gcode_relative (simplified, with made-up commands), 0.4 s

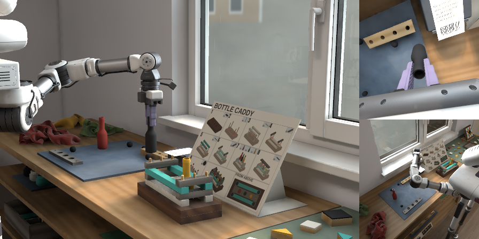R 735 -20 175, 0 0 -100, -11 -99 0, 22. Base. Camera -252 -1674 538, 55 82 -18, 83 -56 0

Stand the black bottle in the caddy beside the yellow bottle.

G91 G1 X-32.5 Y-86.9 Z28.6 A0.0 B0.0 C0.0 S0.0
